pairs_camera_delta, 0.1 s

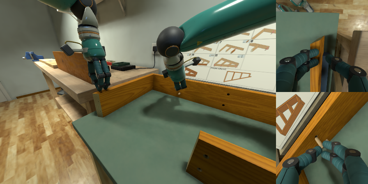R 188 -35 432, 44 41 80, 19 83 -52, 0, tips 0 -8 145, 12 9 147, -12 5 146. L -138 -23 335, 8 95 31, -76 -15 63, 13, tips 0 15 146, 12 -14 147, -12 -14 146. Base. Head 0 25. Camera 235, 0 -91 -42

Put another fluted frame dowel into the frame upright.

R: position x=+3 y=+0 z=+4 rotation rx=-0.1 ry=+0.0 rz=+0.0 thumb thumb_x=+0 thumb_y=+3 thumb_z=-1 index index_x=+0 index_y=-5 index_z=-2 middle middle_x=+0 middle_y=+0 middle_z=+0 | L: position x=+0 y=+7 z=+3 rotation rx=-0.2 ry=-0.2 rz=+0.5 grip=+5 thumb thumb_x=+0 thumb_y=+0 thumb_z=+0 index index_x=+0 index_y=+0 index_z=+0 middle middle_x=+0 middle_y=-9 middle_z=+4 | base forward=+0 left=+0 turn_left=+0.0
